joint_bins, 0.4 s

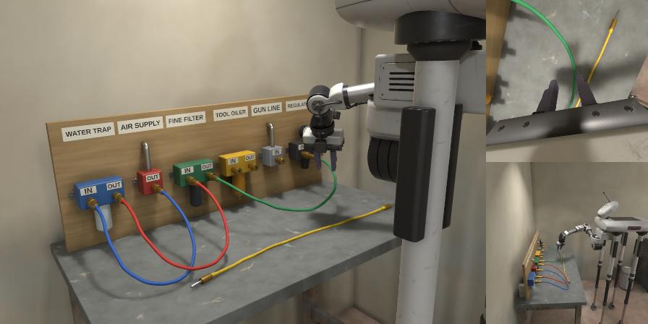R joints 87 108 -90 121 -96 83 97, 651 -245 170, 18 -32 -93, -87 -49 0, 34. Torso joints 635. Base. Camera -156 637 488, 79 -56 -24, -59 -81 -4

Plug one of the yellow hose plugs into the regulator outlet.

152 127 119 116 126 132 147 73 128 128 128 128
